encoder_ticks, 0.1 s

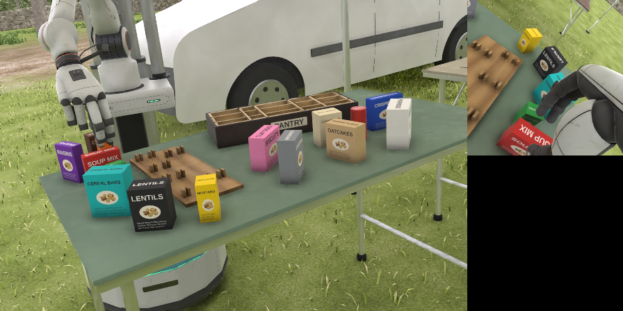R joints 13 24 105 38 29 -74, 691 -61 147, -1 2 -100, 96 27 0, 47, tips 22 32 177, 34 101 178, 9 101 178, -14 57 94, -30 56 85. Torso joints 516. Base. Camera 1948 50 491, -92 17 -34, 23 97 -12
2202,2318,3241,2480,2383,1210,47,22,32,177,34,101,178,9,101,178,-14,57,94,-30,56,85,516,0,0,2048

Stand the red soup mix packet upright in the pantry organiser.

2206,2323,3238,2479,2359,1230,48,22,32,177,34,101,178,9,101,178,-14,58,93,-30,56,85,516,0,0,2048
